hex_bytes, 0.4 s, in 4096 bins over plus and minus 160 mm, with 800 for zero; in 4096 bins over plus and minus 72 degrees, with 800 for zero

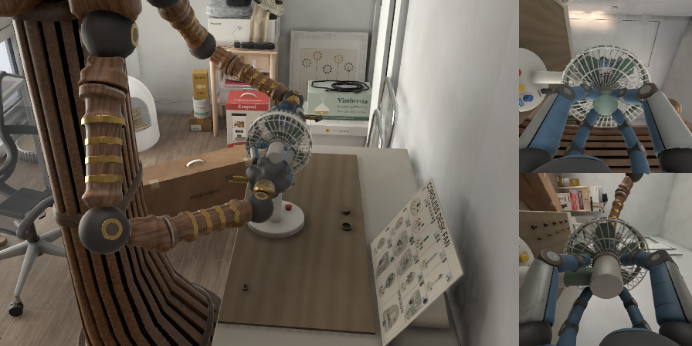R 45 829 1463, 17 2 98, 71 -70 -11, 79, tips 0 -49 178, 50 0 179, 0 49 179, -50 0 179. L 77 831 1635, -17 -1 -98, 71 -69 -12, 41, tips 0 30 178, 30 0 178, 0 -31 178, -30 0 178. Base. Camera 1886, 0 52 86, 100 0 0

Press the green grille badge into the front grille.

7FD8047F080080080097E800800800800800800800800800800800800809800813800800800DE7800800800800800800800800800800800800800800800
